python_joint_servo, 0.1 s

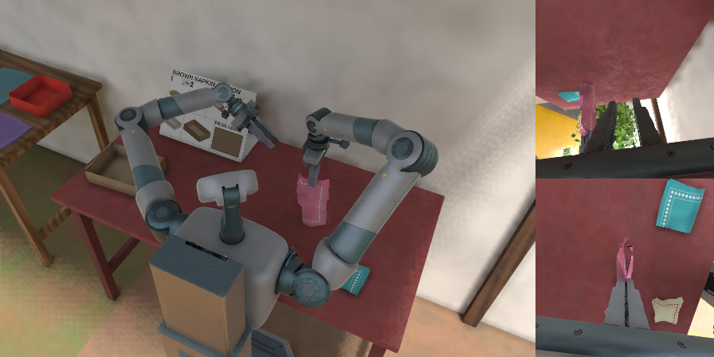R joints 145 22 -123 114 -43 69 -24, 463 -80 1034, -1 0 -100, -100 -3 1, 2. L joints 104 54 -92 100 136 -59 131, 604 139 1022, 3 -79 -61, 100 4 0, 29. Torso joints 548. Base. Camera -619 -412 2158, 64 30 -70, 44 -90 2
right.servo_j([2.539, 0.376, -2.147, 1.990, -0.753, 1.199, -0.418])
right.gripper.move(0.002)
left.servo_j([1.810, 0.935, -1.600, 1.752, 2.379, -1.029, 2.292])
left.gripper.move(0.029)
torso.move(0.548)
base.move(0.000, 0.000, 0.000)

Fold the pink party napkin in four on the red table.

right.gripper.move(0.004)
